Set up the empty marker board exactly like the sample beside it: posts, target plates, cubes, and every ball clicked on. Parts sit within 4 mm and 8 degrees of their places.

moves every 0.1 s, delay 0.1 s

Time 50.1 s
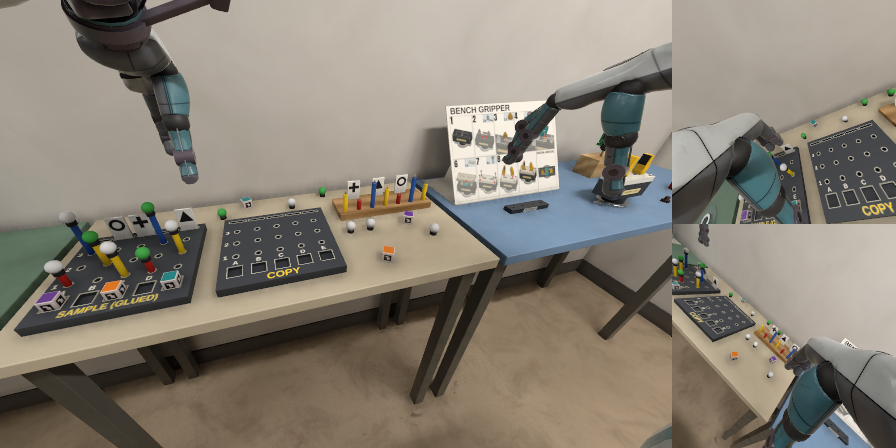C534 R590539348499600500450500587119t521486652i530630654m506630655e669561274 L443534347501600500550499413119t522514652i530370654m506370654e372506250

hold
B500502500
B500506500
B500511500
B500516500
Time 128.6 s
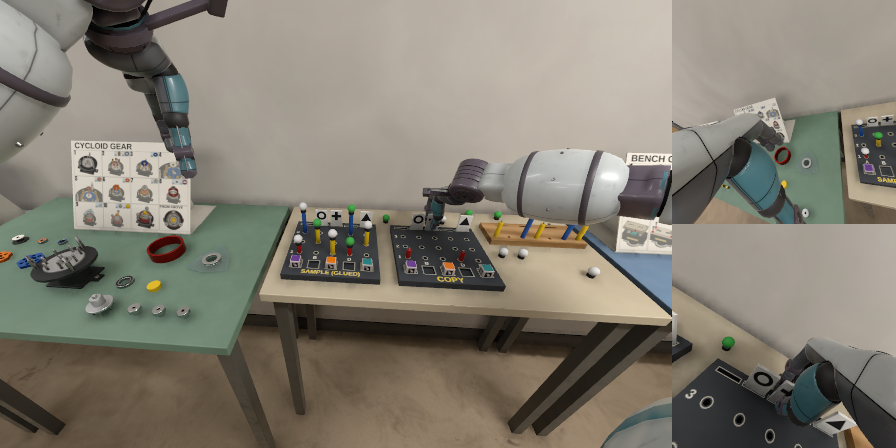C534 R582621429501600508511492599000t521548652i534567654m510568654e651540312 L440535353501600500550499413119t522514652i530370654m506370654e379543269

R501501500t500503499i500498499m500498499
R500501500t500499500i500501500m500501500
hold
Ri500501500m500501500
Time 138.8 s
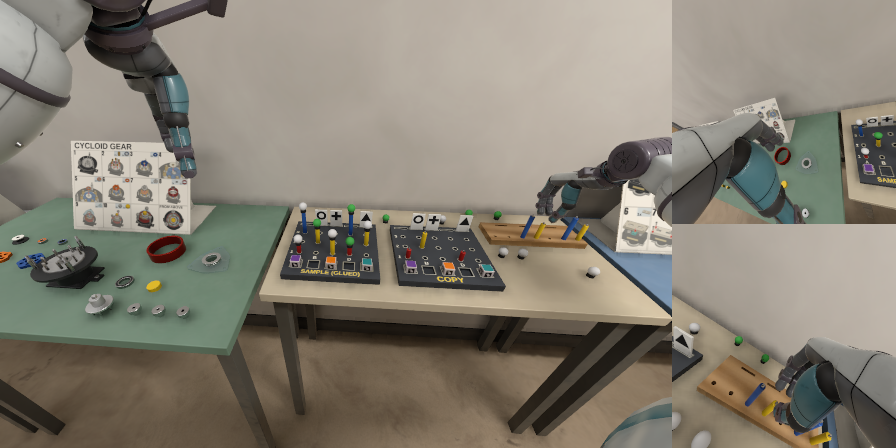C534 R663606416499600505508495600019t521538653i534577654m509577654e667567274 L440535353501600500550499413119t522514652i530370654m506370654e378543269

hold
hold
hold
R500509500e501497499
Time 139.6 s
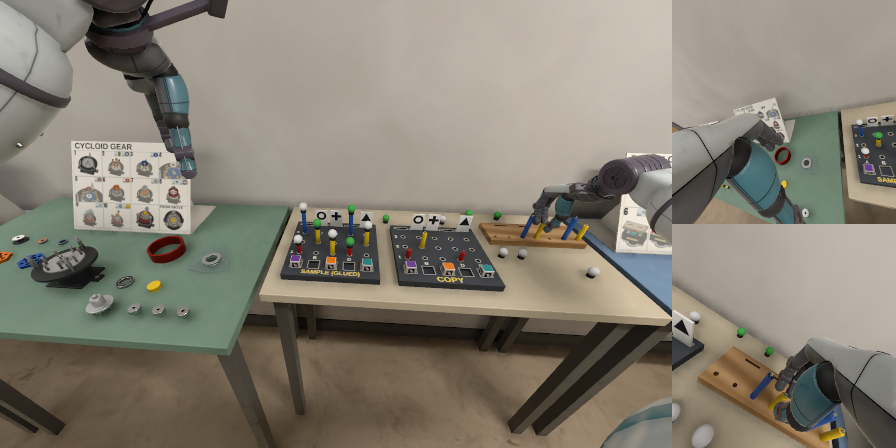C534 R663615416500600505508495600011t521542653i534573655m509573654e668567273 L440535354501600500550499413119t522514652i530370654m506370654e379543269

R500504500t500504500i500495500m500495500
Rt500504500i500495500m500495500
Rt500504500i500495500m500495500
Rt500501500i500499500m500499500
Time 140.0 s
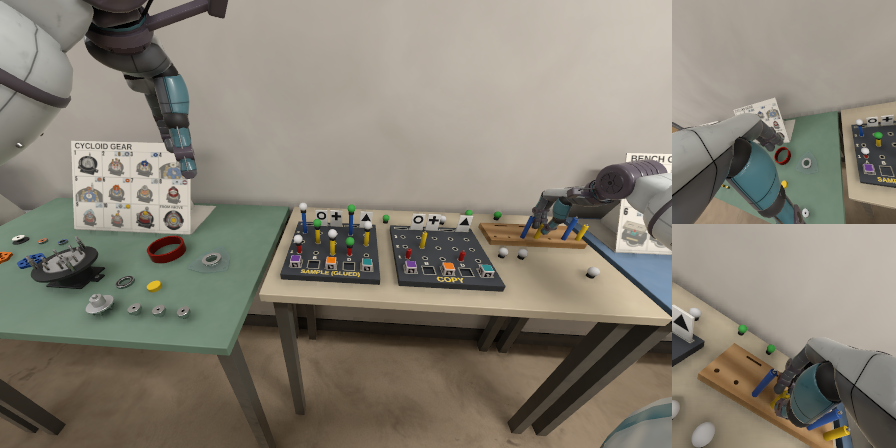C534 R663615416500600506508494600004t521544654i534569655m509568655e668567273 L440535354501600500550499413119t522514652i530370654m506370654e379543269

R500498500t501504499i499498499m500499499
R500491500t501508497i499497498m500497498
R500481500t501510497i499495498m499496498
R499470499m499496498
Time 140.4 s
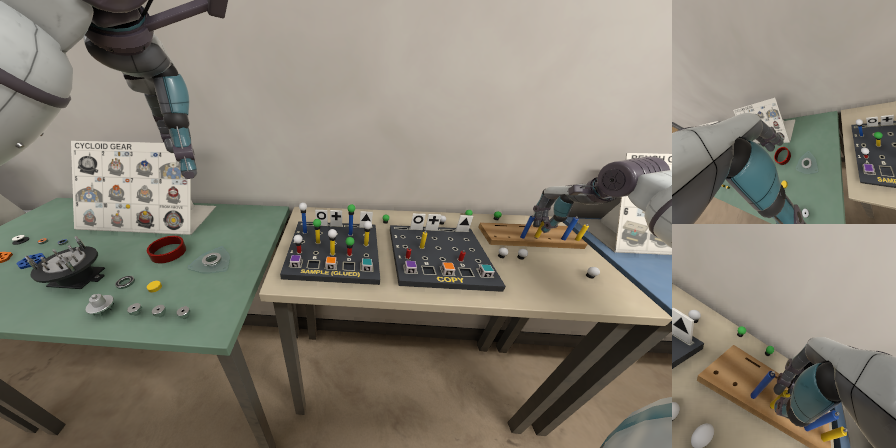C534 R663610416500600506508494600001t521546653i534569654m509567654e668567273 L440535354501600500550499413119t522514652i530370654m506370654e379543269

R496462499t501509497i499494498m499495498
R488457497e501490505
R478458495499500500500m500496498
R466469492
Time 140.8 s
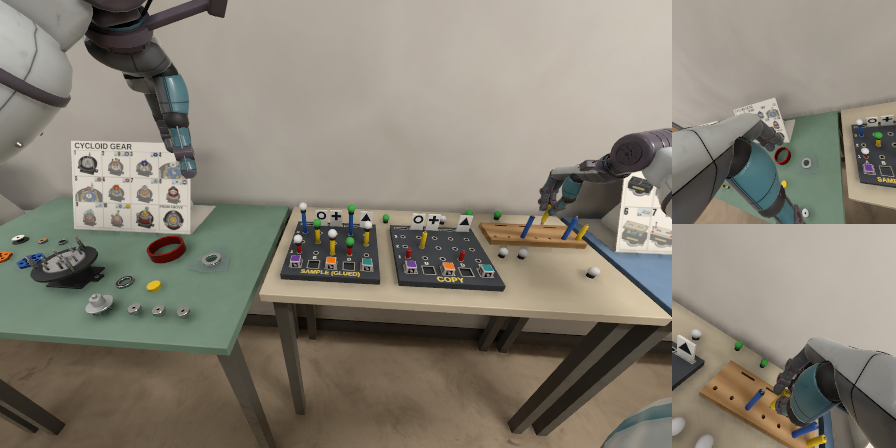C534 R656592414500600506508494600000t522547652i534569654m508566653e668564274 L440535353501600500550499413119t522514652i530370654m506370654e379543269

R457483490
R453500488
R452511488
R452516488e501499497
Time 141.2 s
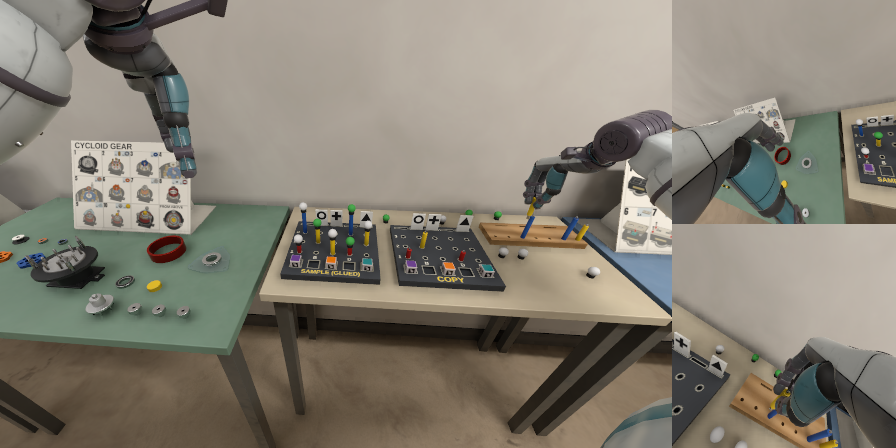C534 R638592410500600505508495600000t522547652i534569654m508565653e668565274 L440535353501600500550499413119t522514652i530370654m506370654e379543269

R452518488e501497499
R453519488e500499501
R454520488e499499504
R456520489e499497505
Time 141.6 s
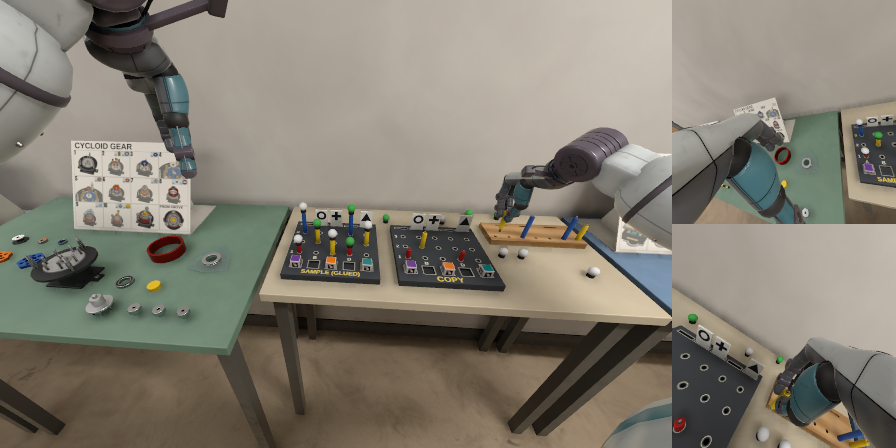C534 R618600405500600505508495600000t522547652i534569654m508565653e668564274 L440535353501600500550499413119t522514652i530370654m506370654e379543269

R461522490e499496506
R473521493e499496505
R486518496
R495510499
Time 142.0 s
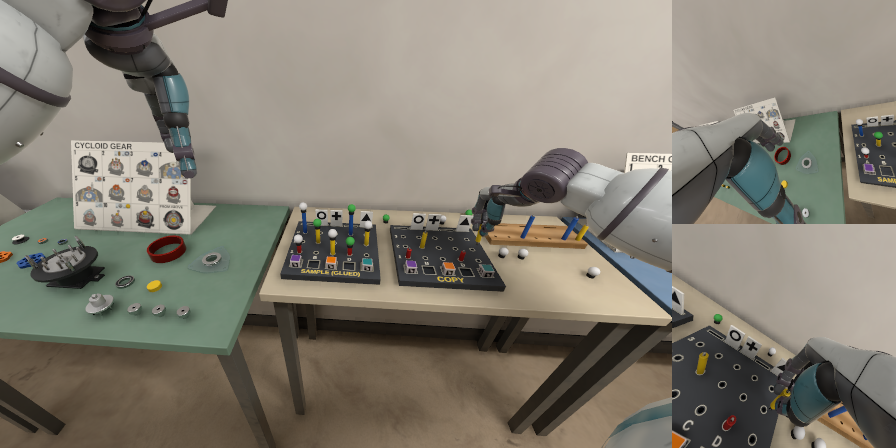C534 R605609402500600505508495600000t522547652i534569654m508565653e668563276 L440535354501600500550499413119t522514652i530370654m506370654e379543269

R499504500
hold
hold
R500501500501500501500
R501503501501500502500
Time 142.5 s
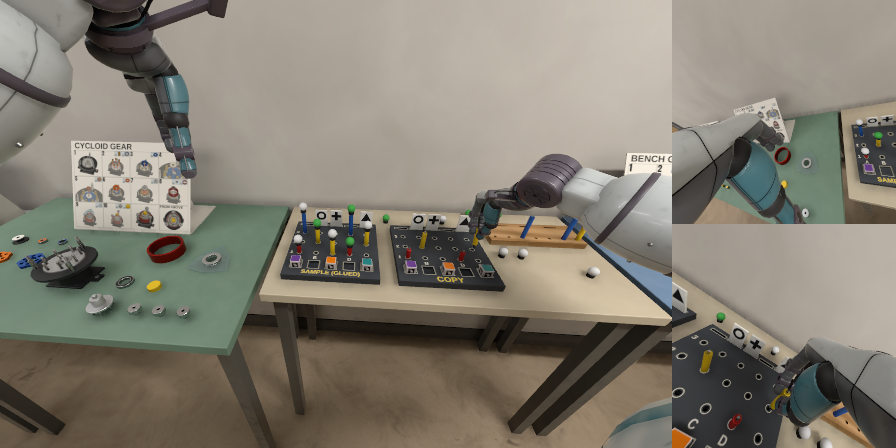C534 R605610402499600506508494600000t522547652i534569654m508565653e668563276 L440535354501600500550499413119t522514652i530370654m506370654e379543269

R502505501501500502500
R501505501501500502500
R500506501
R500505500
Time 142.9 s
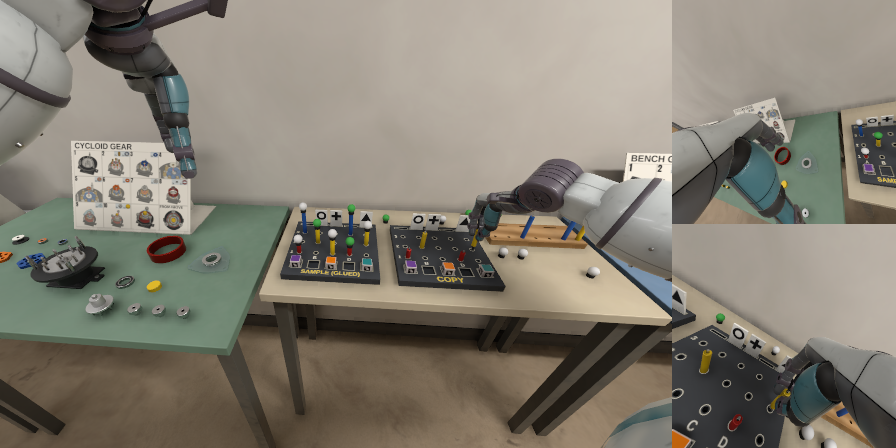C534 R605612402497600507508494599000t522547652i534569654m508565653e668564275 L440535354501600500550499413119t522514652i530370654m506370654e379543269

R501505500
R501506500
R501506499501500501500
R500506499
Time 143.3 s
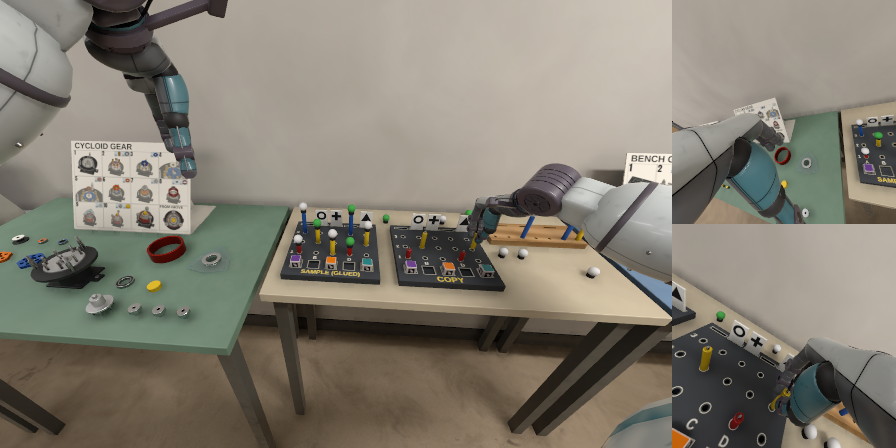C534 R606615402496600507508493599000t522547652i534569654m508565653e668565274 L440535353501600500550499413119t522514652i530370654m506370654e379543269

hold
hold
hold
R500501500t501507498i498496498m500499499
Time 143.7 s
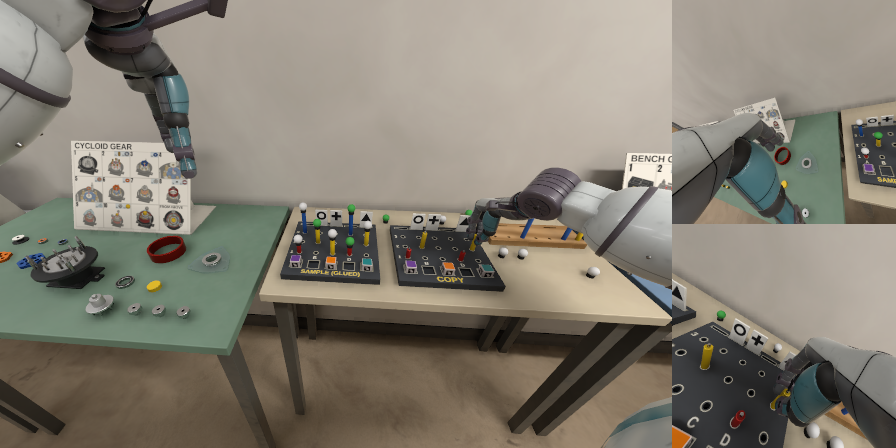C534 R605615402496600508508493599000t522547652i534569654m508565653e668565274 L440535354501600500550499413119t522514652i530370654m506370654e379543269

Rt500500499i499501499m500505500
Rt500492501i500508500m501511501
Rt500489501i500510500m501513501
Rt500490501i500509500m501512501
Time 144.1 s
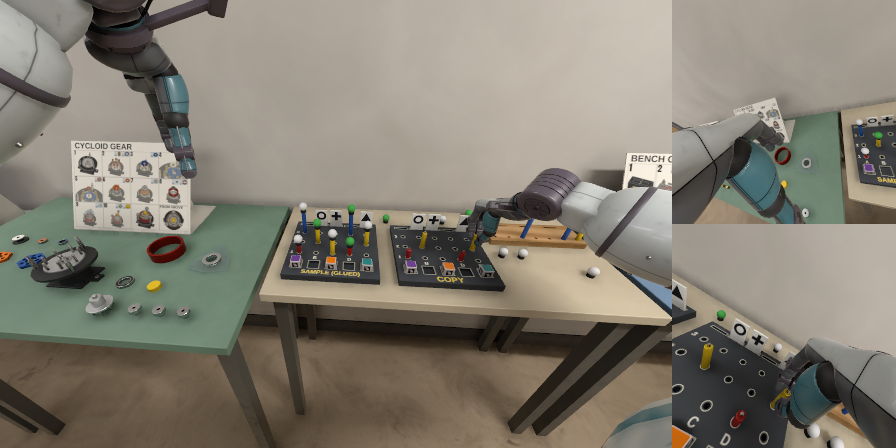C534 R605616402496600508508493599014t522541653i534576654m509575654e668565274 L440535354501600500550499413119t522514652i530370654m506370654e379543269

Rm500505501
Ri500501500
hold
R500499500
R500496500
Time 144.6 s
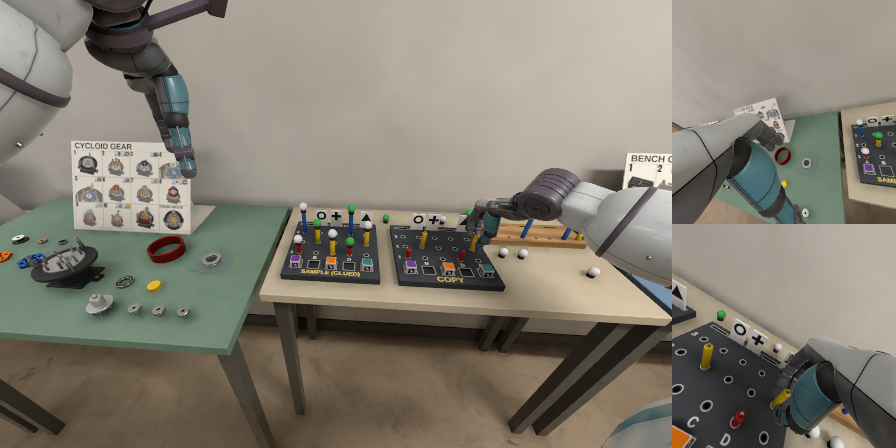C534 R605616402496600508508493599024t522536653i534580654m509581655e668565274 L440535354501600500550499413119t522514652i530370654m506370654e379543269

R500486500
R503476501t500501500m500497499
R515472502i500501500m500499499
R531473504t500504499i500499500m500498499e502500493
